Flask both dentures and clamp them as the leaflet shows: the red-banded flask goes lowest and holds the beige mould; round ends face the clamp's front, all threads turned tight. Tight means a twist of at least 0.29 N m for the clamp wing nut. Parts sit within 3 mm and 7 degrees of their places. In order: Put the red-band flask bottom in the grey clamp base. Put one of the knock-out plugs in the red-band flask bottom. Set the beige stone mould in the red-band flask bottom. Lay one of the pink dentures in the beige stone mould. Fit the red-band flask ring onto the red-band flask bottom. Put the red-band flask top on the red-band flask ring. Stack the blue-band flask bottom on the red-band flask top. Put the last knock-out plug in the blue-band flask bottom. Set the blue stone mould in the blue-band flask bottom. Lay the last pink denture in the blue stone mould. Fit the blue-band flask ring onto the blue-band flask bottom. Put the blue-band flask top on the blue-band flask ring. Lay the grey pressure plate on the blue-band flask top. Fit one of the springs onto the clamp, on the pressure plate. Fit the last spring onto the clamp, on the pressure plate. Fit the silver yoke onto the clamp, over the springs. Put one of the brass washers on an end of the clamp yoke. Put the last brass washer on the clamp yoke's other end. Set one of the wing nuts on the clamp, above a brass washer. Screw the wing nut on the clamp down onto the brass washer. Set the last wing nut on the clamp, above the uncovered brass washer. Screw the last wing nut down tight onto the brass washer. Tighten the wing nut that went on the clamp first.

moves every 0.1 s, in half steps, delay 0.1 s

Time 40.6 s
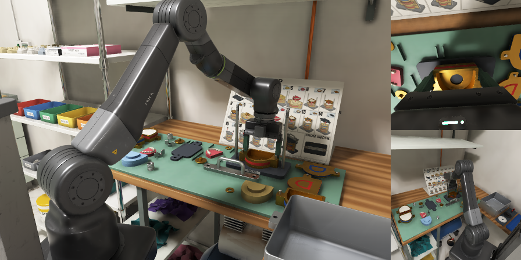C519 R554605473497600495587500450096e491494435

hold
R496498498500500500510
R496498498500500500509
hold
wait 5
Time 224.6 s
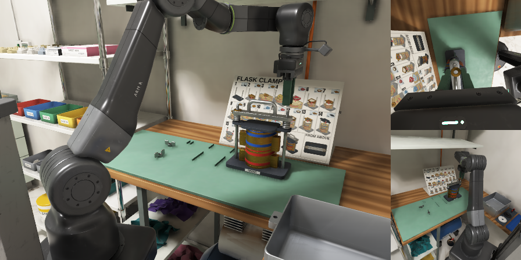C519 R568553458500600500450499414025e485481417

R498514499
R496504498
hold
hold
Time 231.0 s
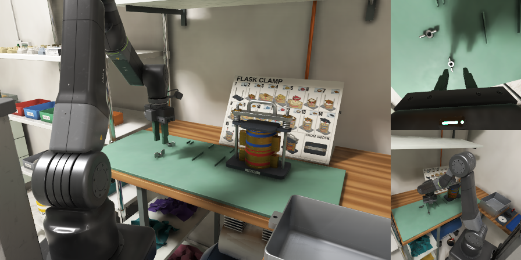C519 R467595489500600500574499433035e443473426

R496508505
hold
R501498498
hold
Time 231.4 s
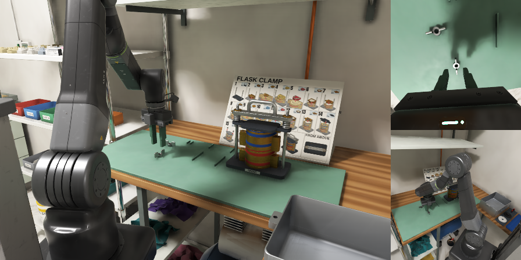C519 R465598491501600500578499437035e442475429

hold
hold
R503498499
hold
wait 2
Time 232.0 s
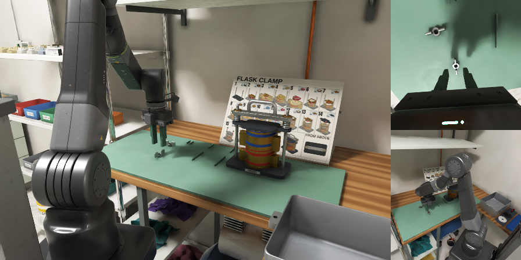C519 R466598491500600500578499437035e442475429

R501514498
R501528498
R500540496
R499544497502498501500
R499536497
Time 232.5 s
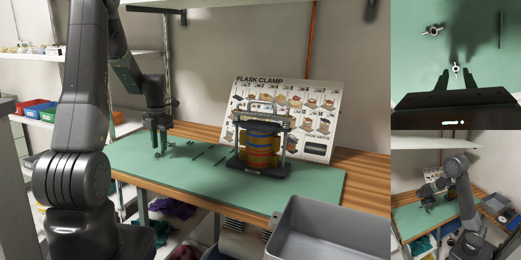C519 R466604491500600500578499437035e443477433

R501524498500500500500
hold
R501502498
R499498497500500500465
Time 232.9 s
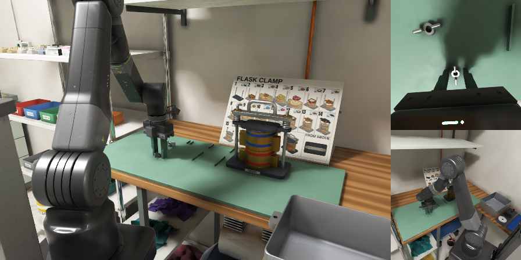C519 R466610491500600500578500438035e443479437

hold
hold
hold
hold
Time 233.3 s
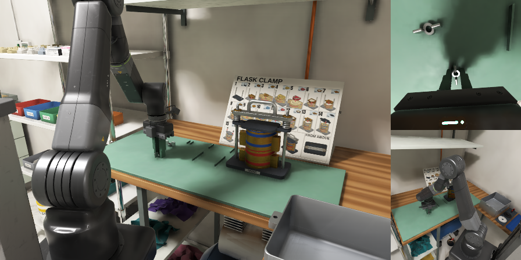C519 R466610491500600500578500438019e443479437

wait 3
R501478498502496501500
R501452498502492501500
R502420494500486500500
R506396490498480499500
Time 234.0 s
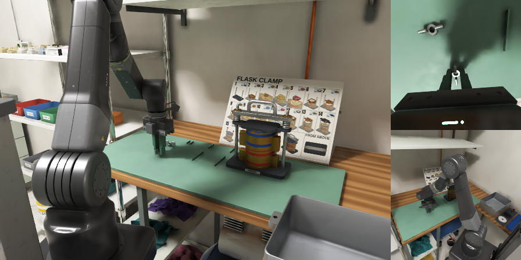C519 R466605491500600500580500440019e443477434

R515386478500476500500
R524388467500476500500
R542402446500478500500
R557422428498478499500
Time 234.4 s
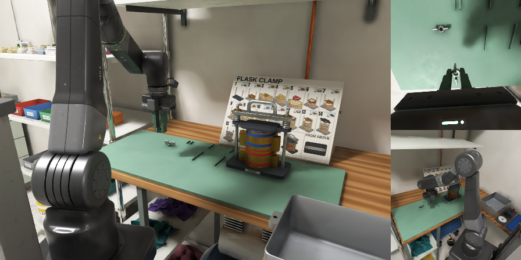C519 R469581487500600501589500454019e442469416

R570442419498480499500
R580458416498484499500
R587464419498484499500
R595466427498484499500
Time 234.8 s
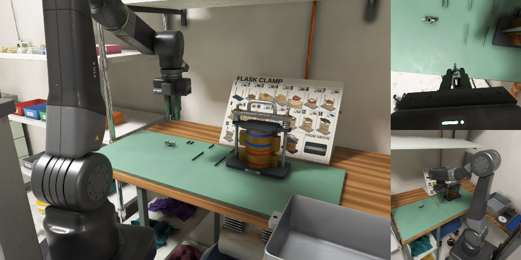C519 R484568471500600501595500468019e443465400

R602466436498484499500
R609468445498484499500
R614470458499484497500
R619472469499484497500
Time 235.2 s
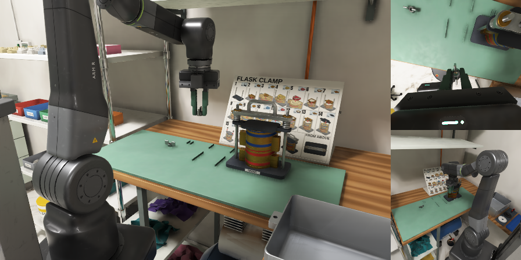C519 R506560457499600500598501480019e447465396

R621472478498484499500
R622474487500484500500
R624478499501484498500
R622480507499486497500
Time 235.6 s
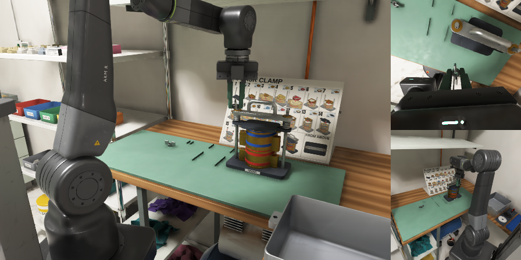C519 R532553452499600500600501493019e459468403

R619482514499486497500
R613484519501486498500
R592490518501486498500
R566500514501482498500
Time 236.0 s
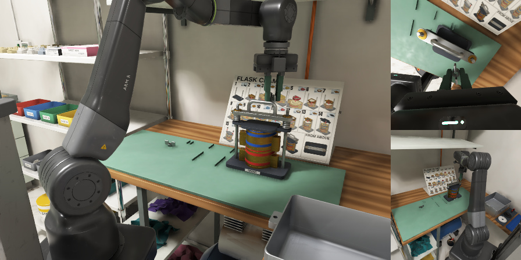C519 R559549455500600500600500504019e477476413

R535512510501472498500
R514524503500462500500
R503528499500470500500
R499524497500486500500
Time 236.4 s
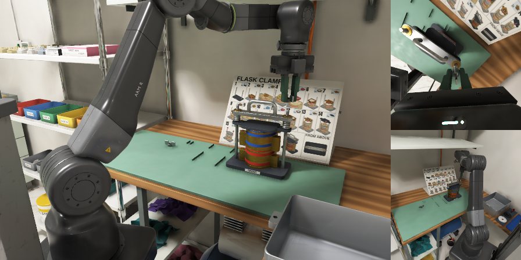C519 R569552458500600500597500524019e486482417

R498512499
R498502499
R496498498501500498500
hold
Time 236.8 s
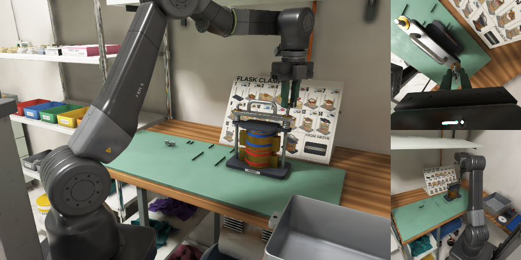C519 R569556458500600500595500530019e487482418

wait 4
R496498498
hold
R496498498
hold
hold
R496500498
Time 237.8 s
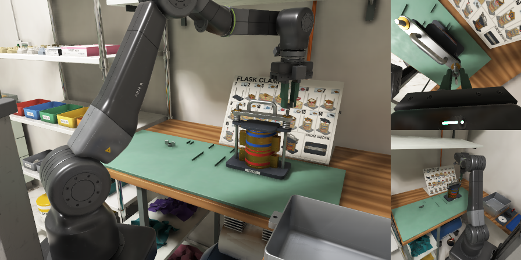C519 R569556458500600500595500531019e486482418

R496504498
R498508499
R499510497
R499510497
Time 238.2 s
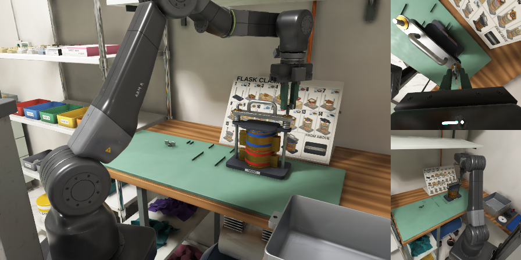C519 R569557458500600500595500531019e486482418

R496508498
R496508498
R496510498
R498510499
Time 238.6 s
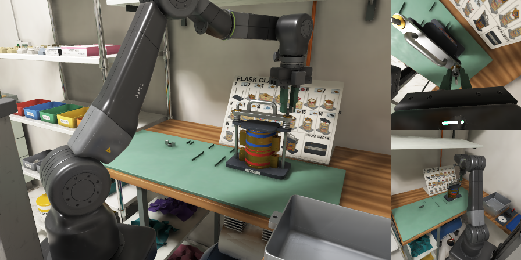C519 R569559458500600500595500531019e486482418

R498504499
hold
hold
R498502499500546500500
R498502499500592500500
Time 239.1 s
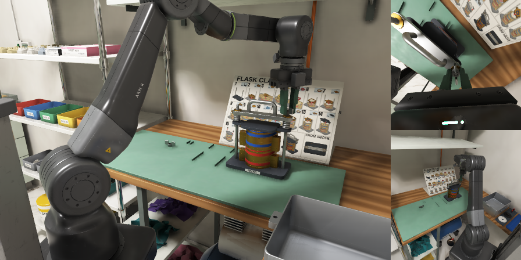C519 R569561458500600500595500530019e487483418

R498502499500610500500
R498502499500604500510
R498502499500566500508
hold
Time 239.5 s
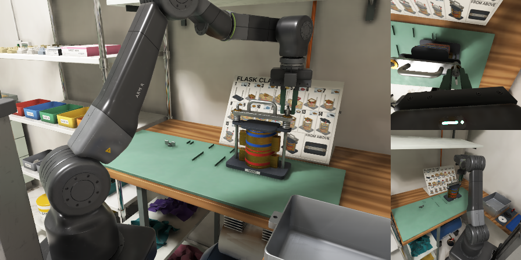C519 R568561458500600500591500459019e487483418

hold
R496496498
R502482496
R507472494500502500519
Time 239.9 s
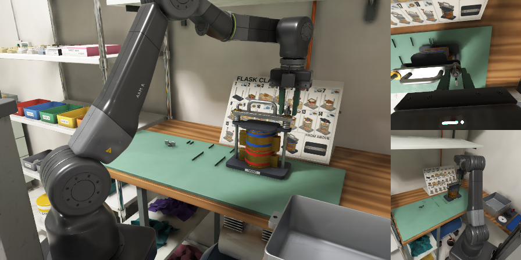C519 R569561458500600500587500450027e487483418

R505480493
R502492496501500498500
hold
R496498498
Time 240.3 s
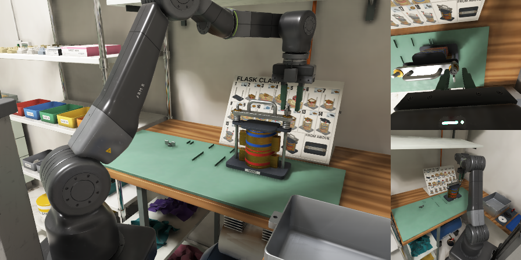C519 R570558457500600500586500450041e487483418

hold
R500498500
R510498513
R525498523
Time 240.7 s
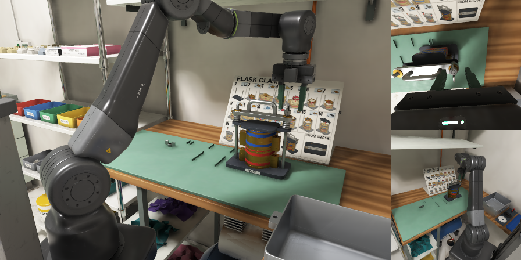C519 R570557457500600500587500450046e487483418

R534500516
R536500502
R530498484
R523498471
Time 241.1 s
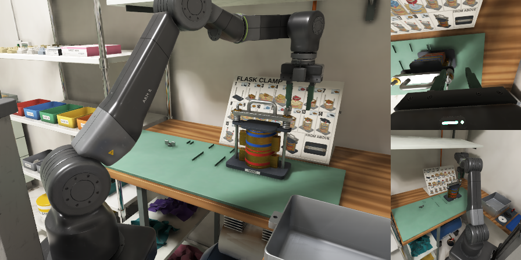C519 R577558461500600500587500450046e493488422

R510498459
R496498451
R478496454
R466498462
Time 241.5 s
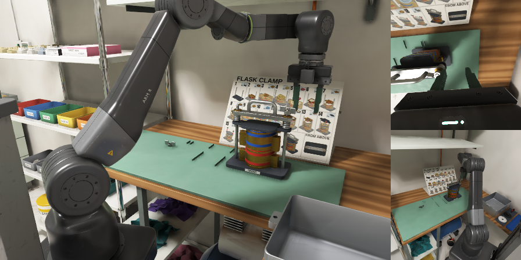C519 R580558452500600500586500450046e494487418

R459498474
R456498491
R461498512
R468498526
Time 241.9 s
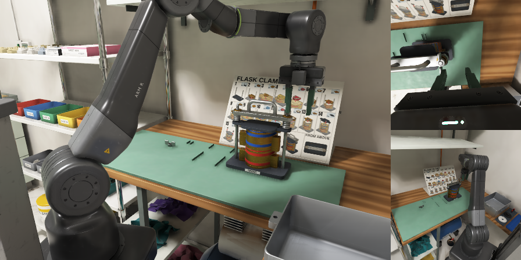C519 R572558448501600500586499450045e488481414

R483498536
R497498544
R512500544
R526500541
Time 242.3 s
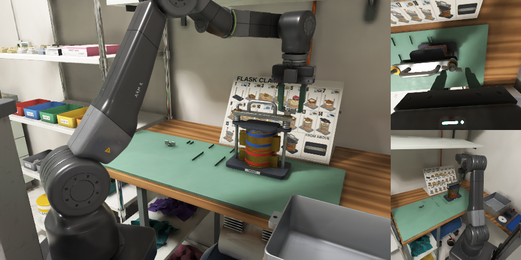C519 R570558456500600499587499450046e486482417

R537500526
R539500510
R533498488
R526498474
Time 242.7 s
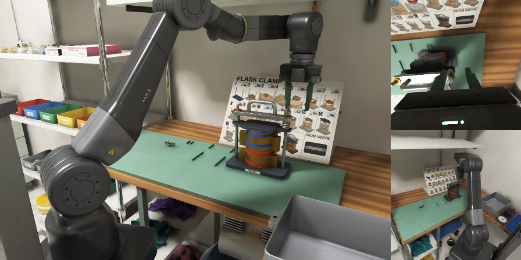C519 R576558461500600500587500450046e493488422

R514498460
R500498452
R482496454
R472498458
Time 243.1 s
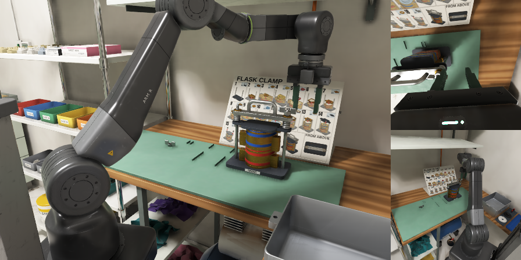C519 R580558453500600500586500450046e495488419

R461498469
R457498484
R458498507
R466498519
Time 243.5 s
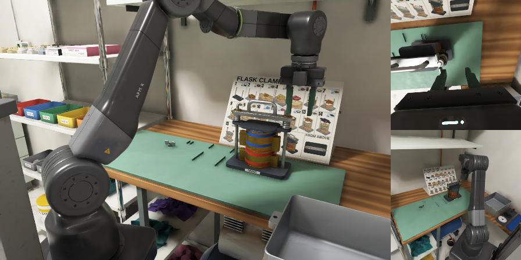C519 R572558448501600500586499450045e488482414

R477498514
hold
hold
hold
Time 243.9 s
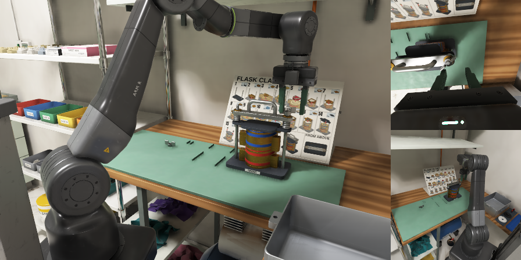C519 R569558450501600500586499450046e485480414

R499498519
R499498539
R511498546
R522500541
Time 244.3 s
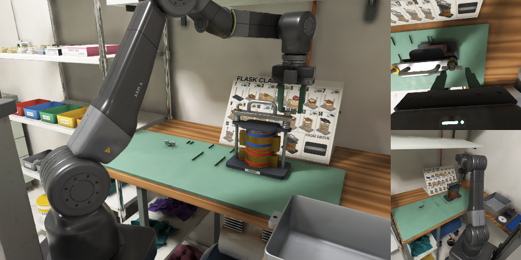C519 R569558455500600500587500450046e486482416

R534500529
R538500513
R537498494
R530498480
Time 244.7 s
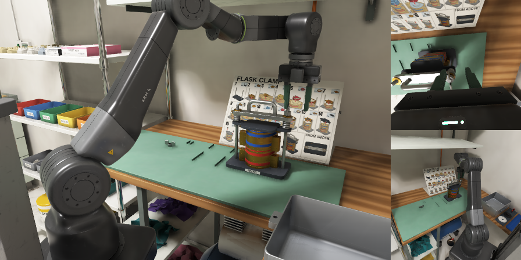C519 R577558461500600500587500450046e492488421

R518498466
R506498455
R487498452
R475498455
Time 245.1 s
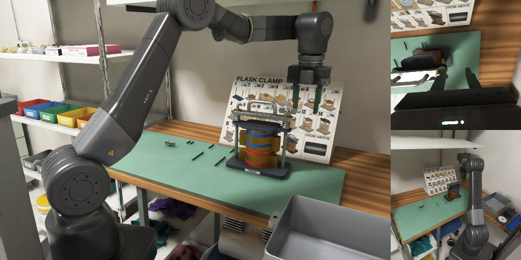C519 R580559454500600500587500450046e495488419

R464498466
R456498480
R457498500
R463498515
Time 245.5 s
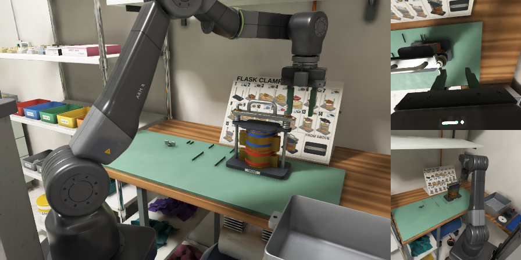C519 R573559448501600500586500450045e489482414

R475498529
R486498540
R501498546
R517498544
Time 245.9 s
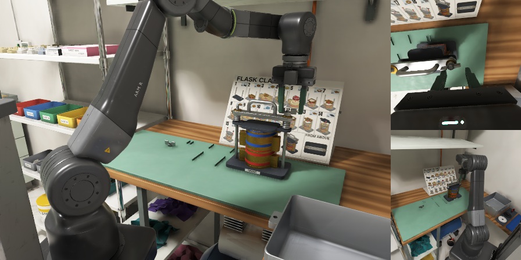C519 R569559454501600500586499450045e486481416

R531500534
R538500522
R538500503
R532498485
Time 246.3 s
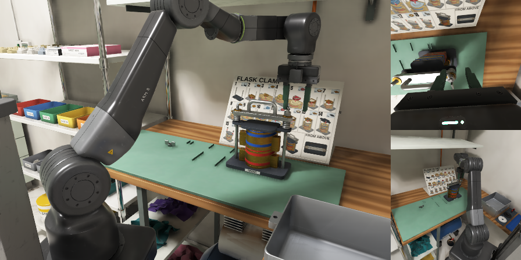C519 R576559461500600500587500450046e492487421

R522498468
R511498457
R494498452
R480498455
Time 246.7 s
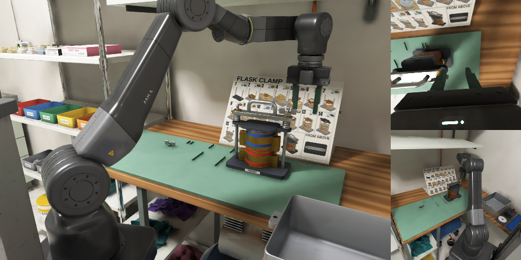C519 R580559454500600500586500450046e495489420

R466498462
R459496473
R456496491
R461498510
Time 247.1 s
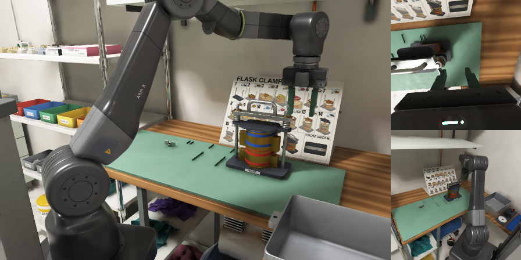C519 R574559448501600500586500450045e489483414

R474500526
R486500535
R493498527
hold
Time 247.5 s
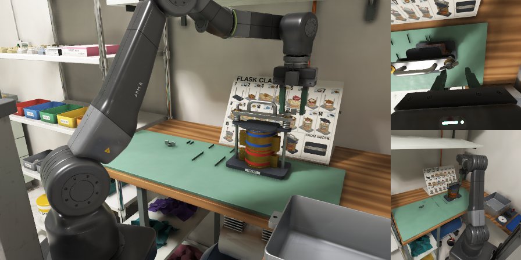C519 R570559453501600500586499450045e486481415

R497498501
hold
R498496499
R498480499
R496462500500500500488
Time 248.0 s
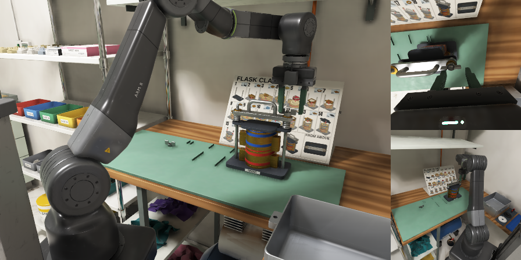C519 R569559454500600500587500450046e486482416

R482456501500498500500
R466462503500494500500
R442480509500488500500
R419500514500482500500
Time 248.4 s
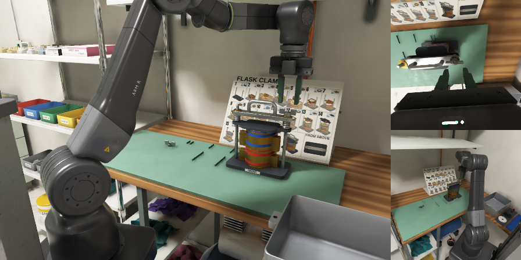C519 R566551454500600500588500452034e483479415

R400508522500476500500
R390510531500470500500
R389512539500466500500
R391514544502464501500
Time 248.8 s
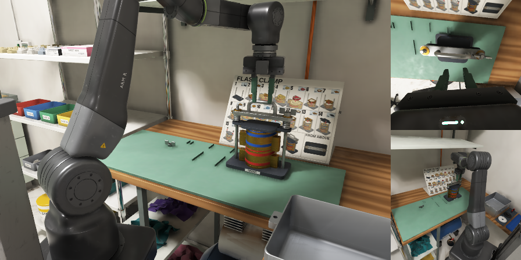C519 R546552459501600500595499468034e469473411

R395514550501462503500
R397514555499460502500
R400514560500458500500
R402514564500456500500
